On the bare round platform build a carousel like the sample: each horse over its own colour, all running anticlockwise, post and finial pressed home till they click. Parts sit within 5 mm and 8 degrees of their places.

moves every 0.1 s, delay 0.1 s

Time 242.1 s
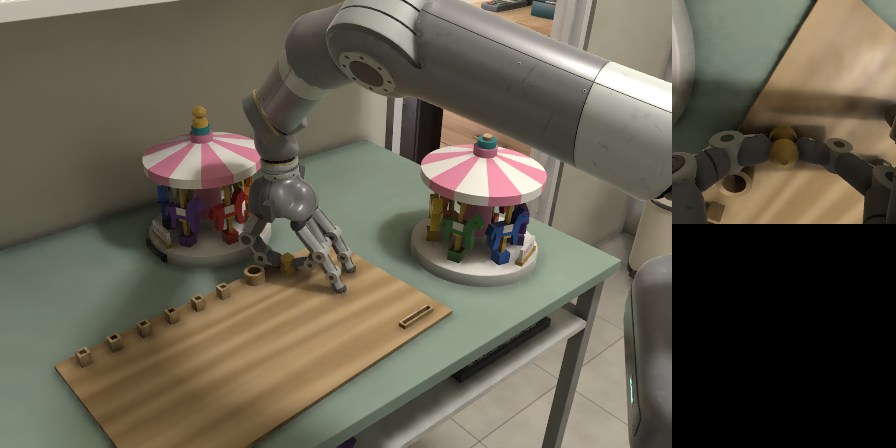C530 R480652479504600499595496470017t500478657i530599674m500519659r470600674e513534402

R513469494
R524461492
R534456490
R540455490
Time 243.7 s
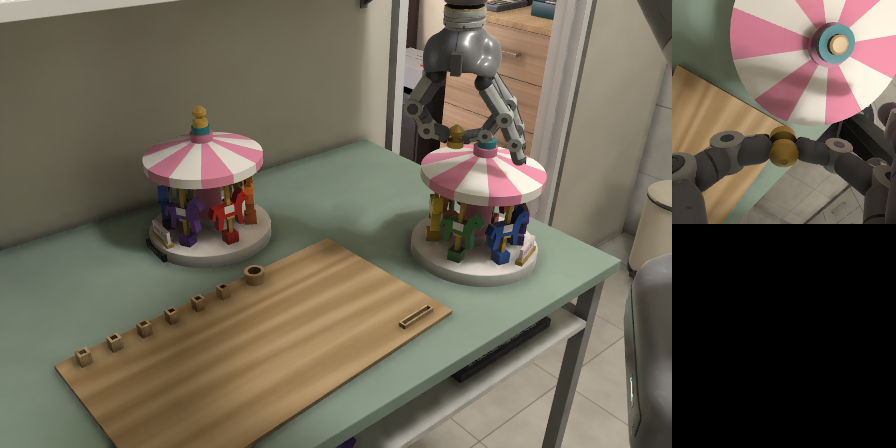C530 R549595484504600499595496470017t500478657i530595676m500519659r470598675e549485395

R524499519500500499500
R516501513
R509501508
R504500504
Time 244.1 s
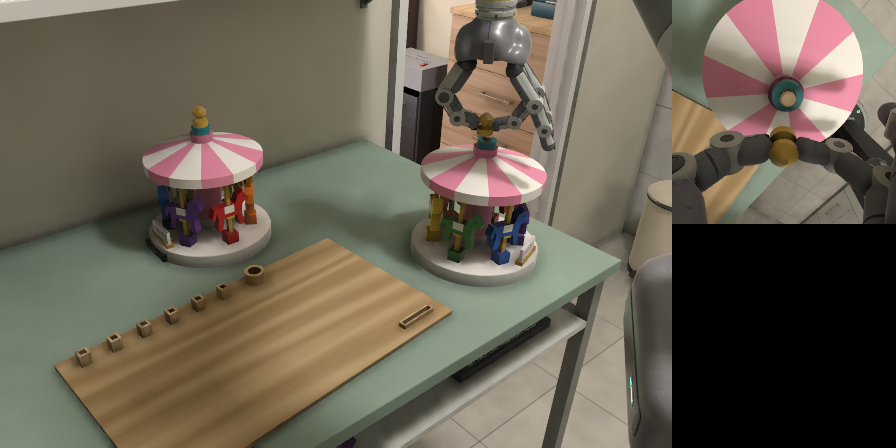C530 R561594493504600498595496471017t500478657i530595676m500519659r470598675e551487403

hold
hold
hold
R501500505
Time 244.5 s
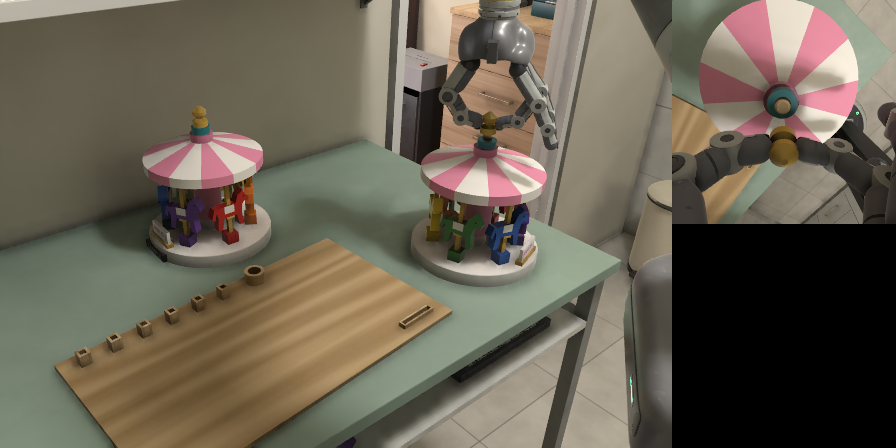C530 R562594494504600499595495470017t500478657i530595676m500519659r470598675e551488404

R503500511
R504501514500500501500
R504501514
R503503509
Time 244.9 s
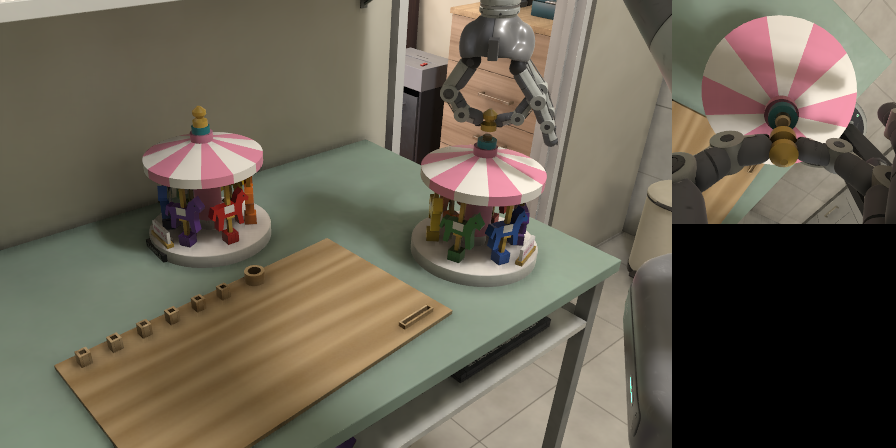C530 R563594499504600498595496470017t500478657i530595676m500519659r470598675e551489407

R501505503
R499506500
R500505500
R500505500
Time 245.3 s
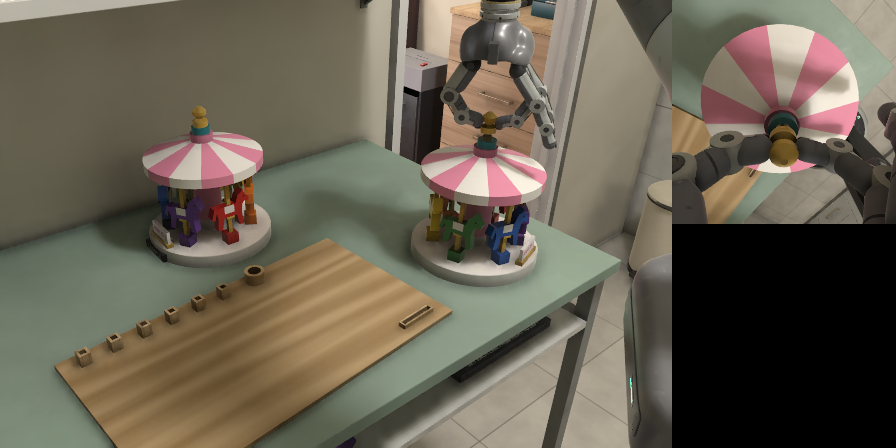C530 R563596500503600499595496471017t500478657i530595676m500519659r470598675e551491410

R500506499
R500506499
R500505500
hold
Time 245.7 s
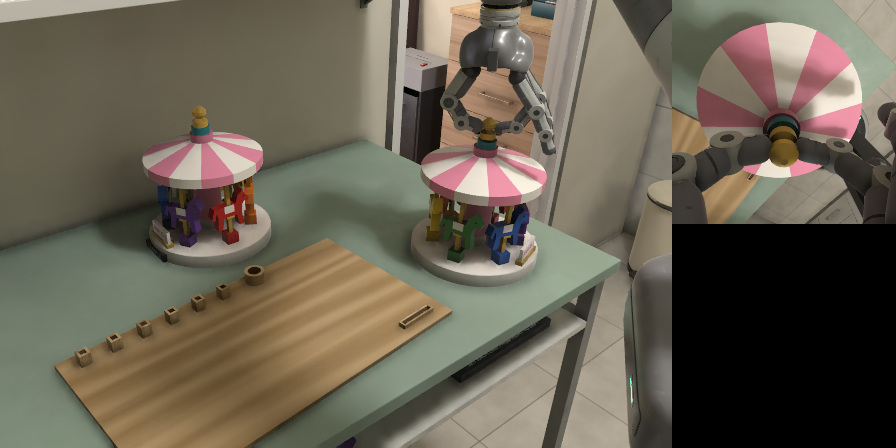C530 R564599500503600499595496470017t500478657i530595676m500519659r470598675e550492410

R500501500
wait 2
R500504500t500512494i500501500m500480488
R500507500t500515492m500476485
R500510500i500499500m500475485r500499500
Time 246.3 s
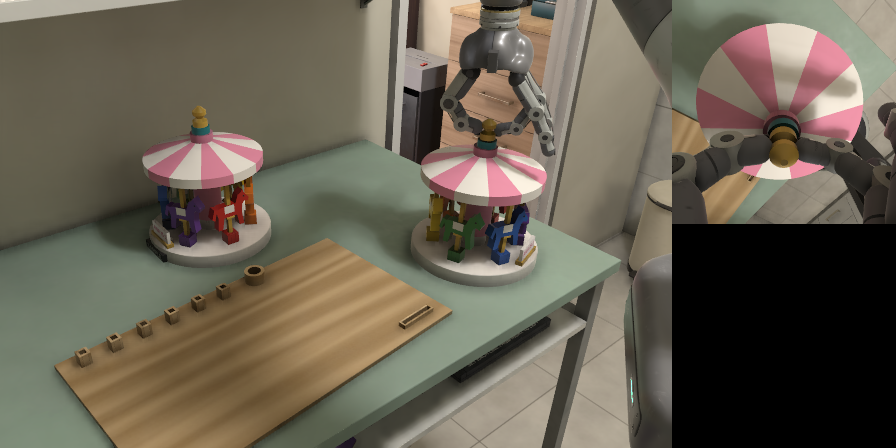C530 R564599500503600499595497470017t500478657i530596676m500519658r470598675e550492411

R500513500t500516492i500499500m500474484
R500515500t500517491i500499500m500473484r500499500
R500517500t500518491m500472484r500498501
R500516500499500500500
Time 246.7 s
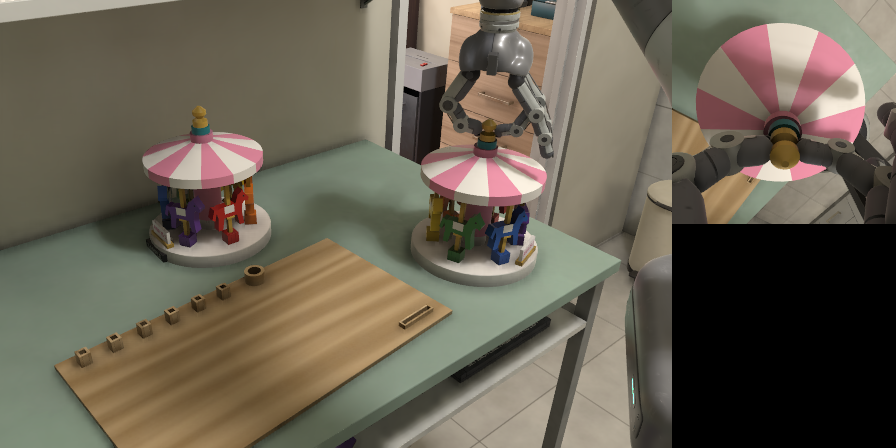C530 R563600500503600500596497471018t500479655i530595676m500520657r470597676e550493411

hold
Rr500499500
hold
Rt500516494i500499500m500472487r500499500
R501512500t500513495i500497501m500477490r500498501
R501507500t500510497i500496502m500482494r500496502
R501503500t500506499i500496502m500487497r500495502
R501499500t500503500i500498501m500492499r500497501
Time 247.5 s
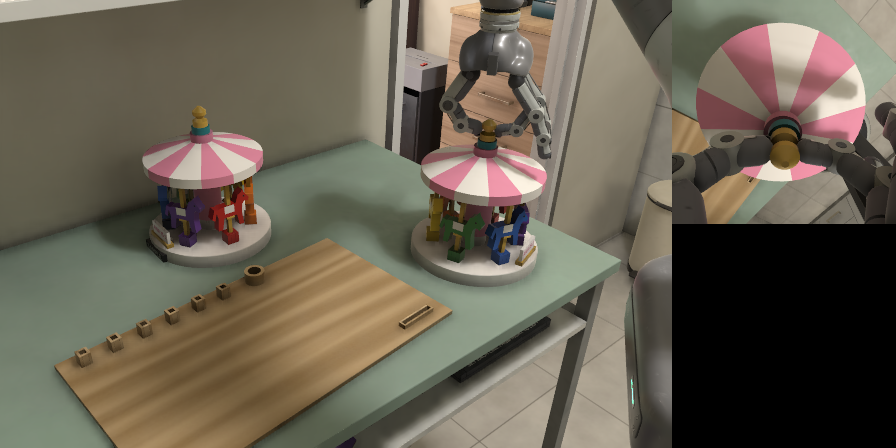C530 R563600500503600499596497471018t500479655i530592677m500520657r470593677e550492411

R500497500t500502500i500501500m500495499r500501500
R500496500t500502500i500503499m500497500r500503499
R500495500t500502500i500506497m500498500r500506497
R500494500t500501499i500508496m500498499r500509496
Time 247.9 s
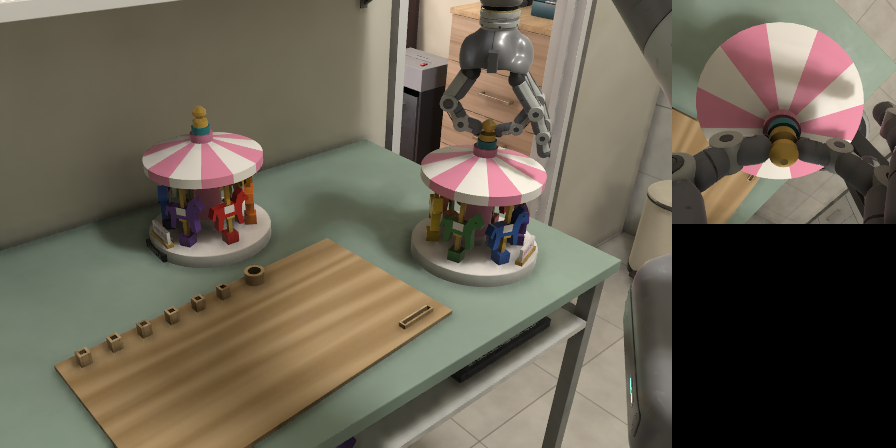C530 R564599500503600499595497470019t500477657i530592678m500519659r470592678e550492410

Rt500501499i500511495r500511494
R500498500i500511494m500498498r500511494
Rt500501500i500510494r500510494
Ri500509495r500509495
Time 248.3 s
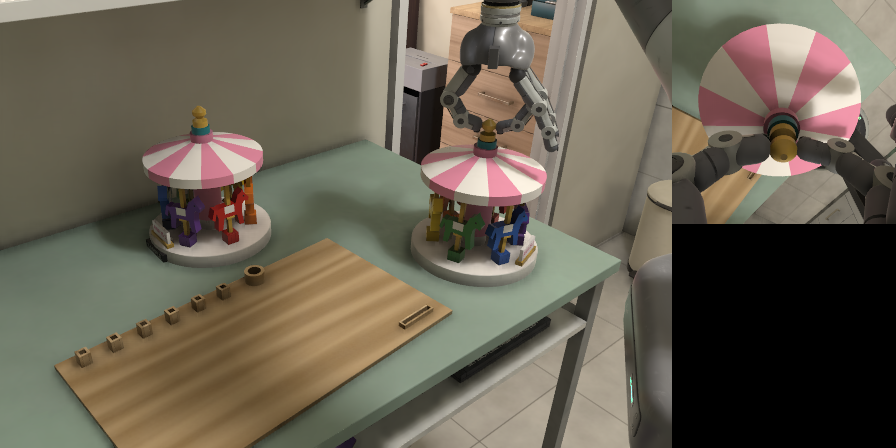C530 R564598500503600499596497471020t500477658i530603672m500520660r470603672e551492410

Ri500505497m500499500r500505497
Rt500501500i500498501r500498501
Rt500499499i500494504m500501500r500494503
R500500500500499500500t500498500i500495503m500502500
